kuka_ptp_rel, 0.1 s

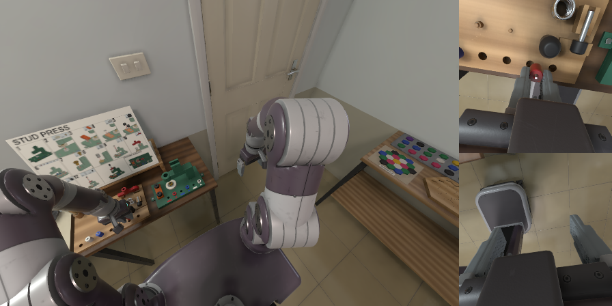R joints 29 -13 26 123 0 44 -29, 276 -308 195, 0 0 -100, 0 -100 0, 94. L joints 8 23 31 106 1 16 -9, 416 237 41, 9 1 -100, 0 -100 -1, 18. Torso joints 647. Base. Camera 7 -39 738, 54 -33 -77, -52 -86 0

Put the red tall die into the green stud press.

L: PTP_REL {A1 -3.67, A2 -0.16, A3 -0.15, A4 -0.03, A5 -1.07, A6 0.34, A7 4.69}
L: GRIP(9.6)
